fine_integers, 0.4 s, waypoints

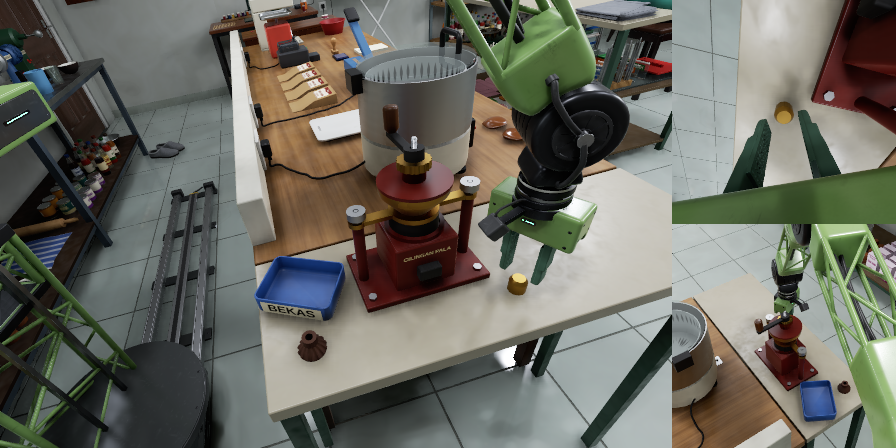R 1011 -110 37, 0 0 -100, -66 75 0, 36. Base. Camera 788 -480 461, -8 78 -62, 99 0 -13
101068,-11033,3735,11142,-29342,-13,3624,0,0,0

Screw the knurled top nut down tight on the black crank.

101042,-11105,410,11130,-29333,-23,3625,-2,7,0
